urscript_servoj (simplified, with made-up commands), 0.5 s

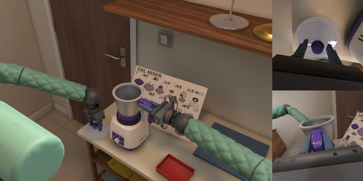R joints 92 40 -102 112 28 21 -123, 697 109 288, -1 100 0, 100 1 0, 29. L joints 105 68 -123 122 84 -71 56, 618 375 37, 0 0 -100, 4 -100 0, 56. Torso joints 690. Base. Camera -12 -413 1039, 62 50 -61, 63 -78 0
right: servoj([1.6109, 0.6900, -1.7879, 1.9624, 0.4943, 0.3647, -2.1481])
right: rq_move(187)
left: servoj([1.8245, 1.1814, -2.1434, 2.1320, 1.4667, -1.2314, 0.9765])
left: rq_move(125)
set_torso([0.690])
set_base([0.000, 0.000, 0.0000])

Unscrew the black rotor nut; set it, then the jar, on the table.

right: servoj([1.6088, 0.6904, -1.7874, 1.9630, 0.4942, 0.3641, -2.1496])
right: rq_move(254)
left: servoj([1.8697, 1.2016, -2.1128, 2.1508, 1.5134, -1.2886, 0.9112])
set_torso([0.692])
set_base([0.000, 0.000, -0.0001])
